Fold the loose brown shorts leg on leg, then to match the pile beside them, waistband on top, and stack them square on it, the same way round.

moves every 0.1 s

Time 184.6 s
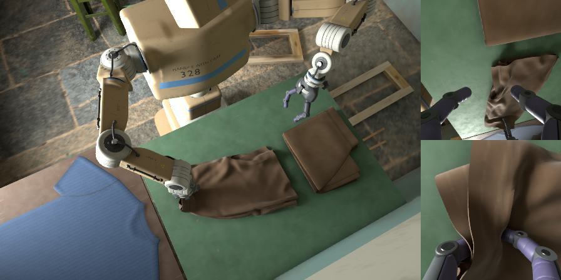C571 R481783293503600502593496535003t500498643i500518644e433690311 L579738361477592469538480410053t500535646i500466647e622674429

R498482502500500498500
R498480501
R499480501501500499500
R500481501502500498500
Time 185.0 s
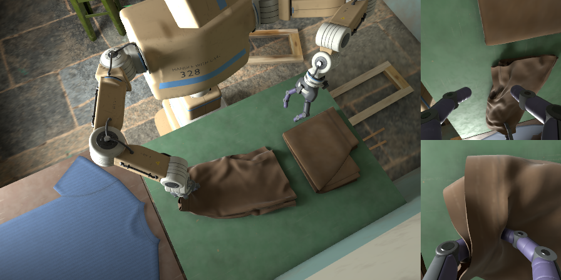C571 R481775293506600502593494535003t500498643i500517644e430686312 L579738361477592469538480410053t500535646i500466647e622674429

R501481501
R502481502501500498500e501485503
R503481502501500498500e501484503
R503481503501500498500e502487503
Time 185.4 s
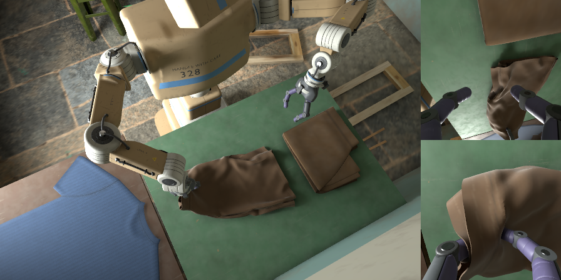C571 R482768293509600504593490535003t500498643i500517644e429681313 L579738361477592469538480410053t500535646i500466647e622673429

R505481503501500498500
R505483502501500498500
R503487501
R501492502
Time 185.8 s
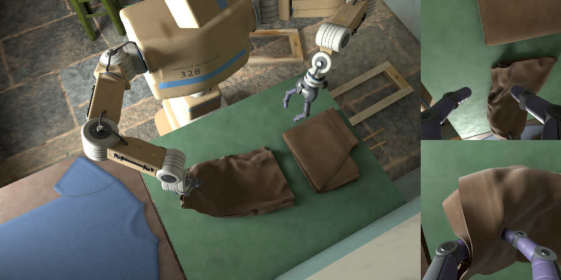C571 R484761294511599505593487534003t500498643i500517644e429677314 L579738361477592469538480410053t500535646i500466647e622674429

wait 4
R499498501
hold
R500497501500500499500
R501495502
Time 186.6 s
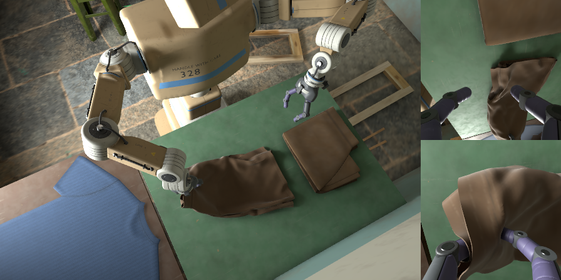C571 R485759294512599506593487534003t500498643i500517644e429676314 L579738361477592469538480410053t500535646i500466647e622674429

R504491503501500499500
R507486504501499499500
R510483504501499498500e509489504
R512482505501500498500e510487505
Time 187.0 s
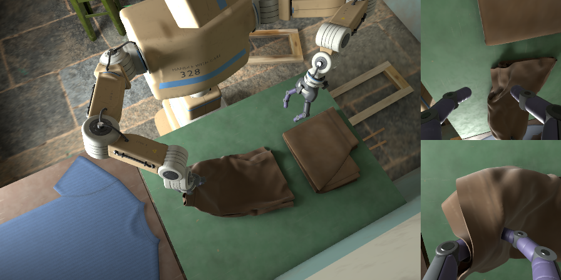C571 R488755295514599507592485535003t500498643i500517644e431674315 L579738361477592469538480410053t500535646i500466647e622674429

R514482506501500498500e512488505
R514483506
R515485506500500499500
R516486506500500499500
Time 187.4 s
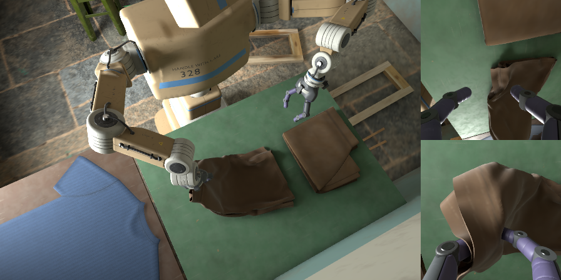C571 R495748297515599508592483535003t500498643i500517644e436669317 L579738361477592469538480410053t500535646i500466647e622673429

R516487506
R517488506
R518489507
R519489508e520492509
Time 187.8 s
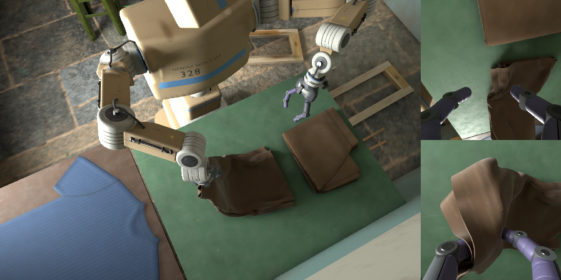C571 R503743300516598508592483535003t500498643i500517644e443667319 L579738361477592469538480410053t500535646i500466647e622673429

R518491507e520492510
R517492507e520495509
R514494506500500499500
R508496504
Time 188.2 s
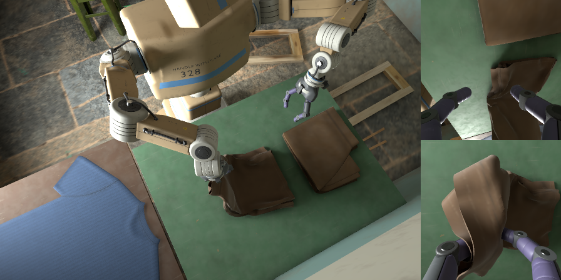C571 R511740302516598508592482535003t500498643i500517644e450664323 L579738361477592469538480410053t500535646i500466647e622673429

R504497502
R500498501
hold
hold
